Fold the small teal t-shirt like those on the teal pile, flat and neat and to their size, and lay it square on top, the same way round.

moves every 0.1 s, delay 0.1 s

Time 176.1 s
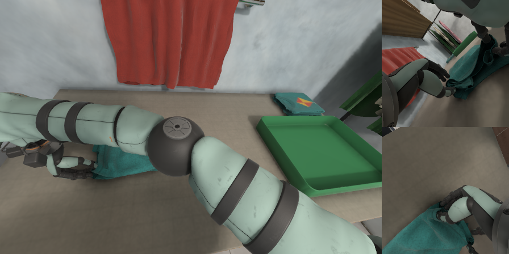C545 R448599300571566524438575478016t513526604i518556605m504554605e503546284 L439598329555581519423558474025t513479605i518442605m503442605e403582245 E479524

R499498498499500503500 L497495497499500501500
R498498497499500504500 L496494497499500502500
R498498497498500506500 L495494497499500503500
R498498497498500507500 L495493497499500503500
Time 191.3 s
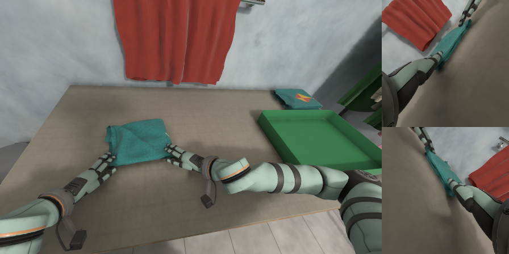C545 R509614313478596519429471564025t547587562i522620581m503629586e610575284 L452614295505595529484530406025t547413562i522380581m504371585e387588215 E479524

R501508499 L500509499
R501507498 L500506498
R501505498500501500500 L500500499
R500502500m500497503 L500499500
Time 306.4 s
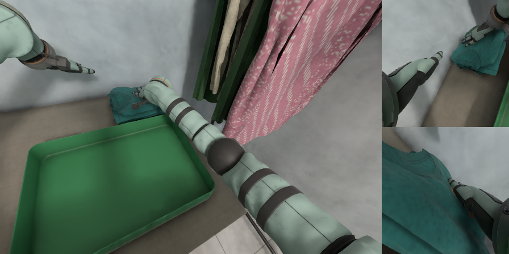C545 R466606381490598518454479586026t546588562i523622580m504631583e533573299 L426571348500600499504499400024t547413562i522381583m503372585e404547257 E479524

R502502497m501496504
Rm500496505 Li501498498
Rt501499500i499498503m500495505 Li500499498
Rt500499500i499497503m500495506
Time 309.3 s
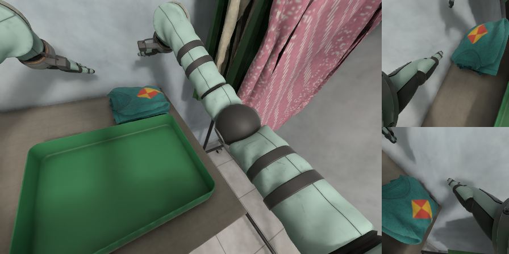C545 R478562379497600505453494588025t547587563i523620582m504628586e533550304 L426571348500600499504499400025t547413562i522379581m503372585e404547257 E479524

R505486496
R503493496
hold
R501499498
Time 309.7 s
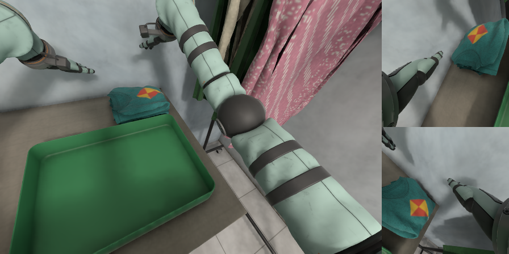C545 R480556378499600503452496588025t547587563i523620582m504628586e533546304 L426571348500600499504499400025t547413562i522379581m503372585e404547257 E479524

hold
hold
R501503497500501500500
R502509497500503501500
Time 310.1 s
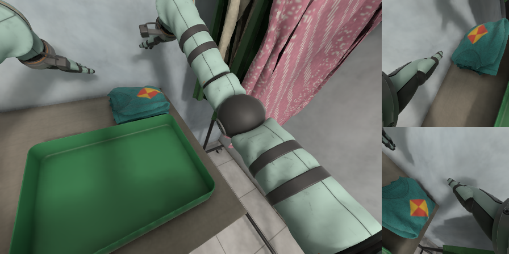C545 R480557378499600503453496588025t547587563i523620582m504628586e533546304 L426571348500600499504499400025t547413562i522379581m503372585e404547257 E479524

R502515497501504501500
R502519497501505501500
R502522497501506500500
R503524497501507500500
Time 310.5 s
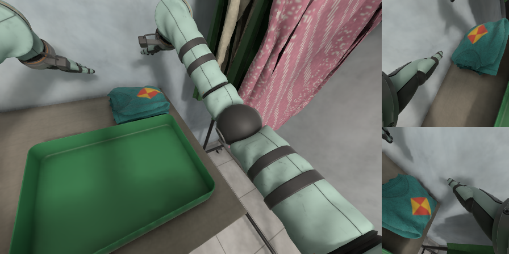C545 R480564378498600505459495591025t547587563i522620582m504628586e535555304 L426571348500600499504499400025t547413562i522379581m503372585e404547257 E479524

R503526497501507501500
R502527497501507501500e506518498
R502526497501507501500
R503525497502507501500
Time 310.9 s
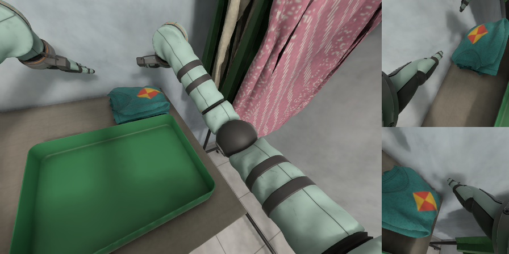C545 R480577378498600506469493595025t547587563i522620582m504628586e537565303 L426571348500600499504499400025t547413562i522379581m503372585e404547257 E479524

R502524497502506500500
R502522498501505500500
R502519498501505500500
R502516497501505500500
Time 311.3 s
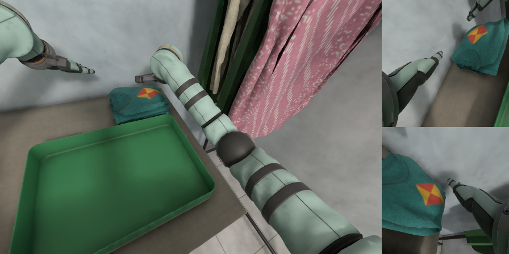C545 R481586377498600509477491597025t547587563i522620582m504628586e538571302 L426571348500600499504499400025t547413562i522379581m503372585e404547257 E479524

R501510498
R501503498500501500500
R501499498
hold
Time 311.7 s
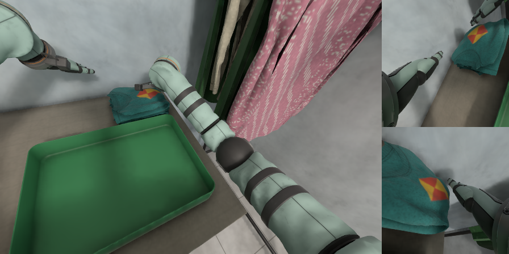C545 R481592377498600510482490598025t547587563i522620582m504628586e539574301 L426571348500600499504499400025t547413562i522379581m503372585e404547257 E479524

hold
hold
hold
R500498499
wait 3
Re502494503
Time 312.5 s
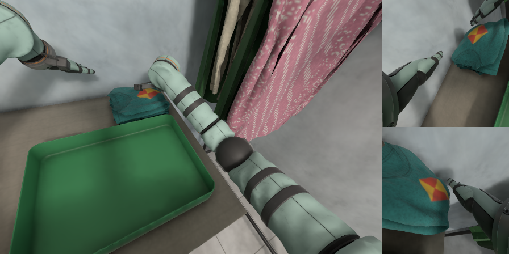C545 R481592377498600510482490598025t547587563i522620582m504628586e538573301 L426571348500600499504499400025t547413562i522379581m503372585e404547257 E479524

Re508489507
Re510485508
Re509484508
Re508484506
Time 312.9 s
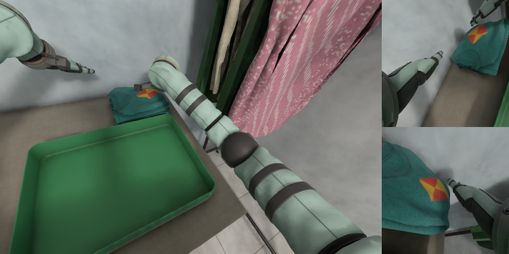C545 R481592377498600510482490598025t547587563i522620582m504628586e542570303 L426571348500600499504499400025t547413562i522379581m503372585e404547257 E479524

hold
hold
hold
hold
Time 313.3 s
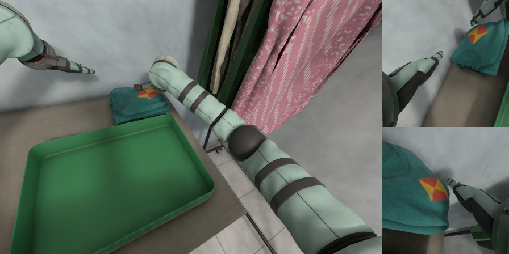C545 R481592377498600510482490598025t547587563i522620582m504628586e545566305 L426571348500600499504499400025t547413562i522379581m503372585e404547257 E479524

R500502499
R501507499
R501514498
R501518498
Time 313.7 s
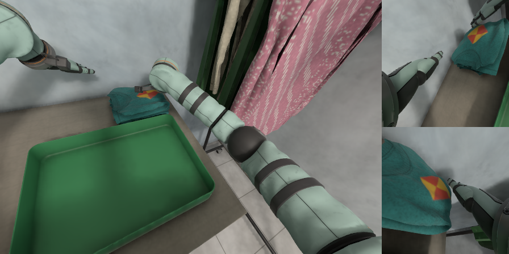C545 R481596377498600509482490598025t547587563i522620582m504628586e545568305 L426571348500600499504499400025t547413562i522379581m503372585e404547257 E479524

R501518498
R501515498
R501511499
R500507499
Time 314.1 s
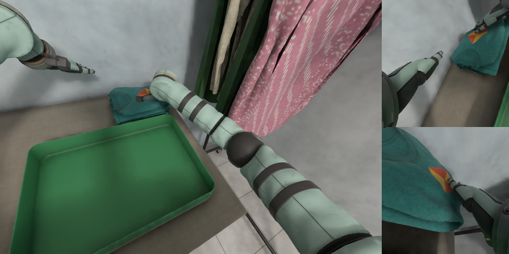C545 R481603377498600510482490598025t547587563i522621581m504629586e545571304 L426571348500600499504499400025t547413562i522379581m503372585e404547257 E479524

R501504498500499500500
hold
hold
R500499499t500500499
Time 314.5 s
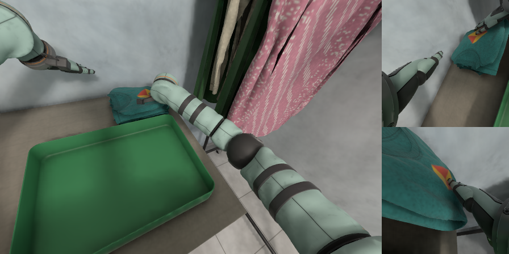C545 R481604378498599510481489598026t547587563i522622580m503629585e545572304 L426571348500600499504499400025t547413562i522379581m503372585e404547257 E479524

R501491499
R501482499499500500500i501498503
R501475498
R501472497i500499501
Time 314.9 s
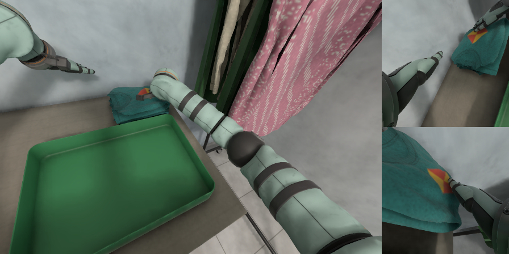C545 R481599377497599510481490598025t546587562i523621581m503629586e545570304 L426571348500600499504499400025t547413562i522379581m503372585e404547257 E479524

R504476491498500499500t500500501i500501499e501489504
R507482485495500499500i500500499
R509488484494500499500
R509493483494500499500
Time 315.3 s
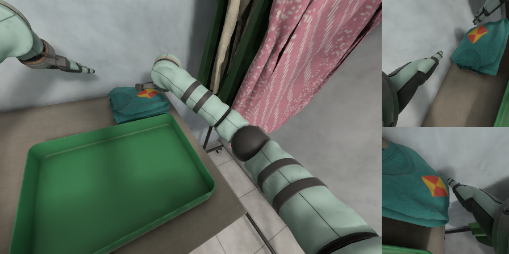C545 R483590373498600505481494598025t547587563i523620582m503629586e547567305 L426571348500600499504499400025t547413562i522379581m503372585e404547257 E479524

R510498482494500499500
R509504484495500499500
R505512490497500499500
R502518496
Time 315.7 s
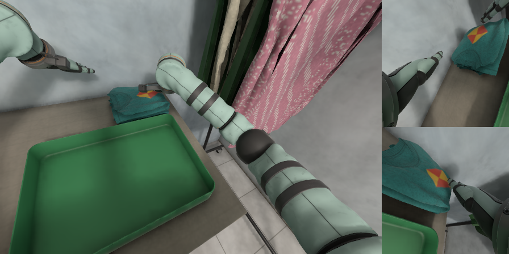C545 R487593366500600498481502598025t546587563i523620581m503629586e551570305 L426571348500600499504499400025t547413562i522379581m503372585e404547257 E479524

R501518498499500500500
R500515499
R500512499
R501508498
